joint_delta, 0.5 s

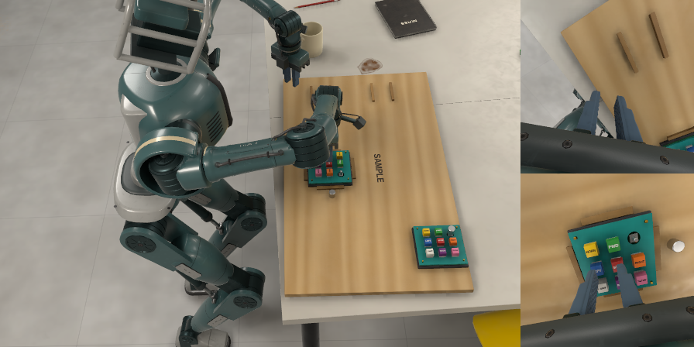R joints 102 3 -115 89 -77 67 -98, 415 43 69, -1 -1 -100, 0 -100 1, 28. L joints 95 81 -100 133 -93 86 -80, 320 311 111, 1 0 -100, 74 -67 0, 22. Torso joints 312. Base. Camera 346 -1206 1450, -7 65 -76, 100 1 -8

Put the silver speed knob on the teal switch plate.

R529665452631463464461500 L499500500500499499500500 B500500500
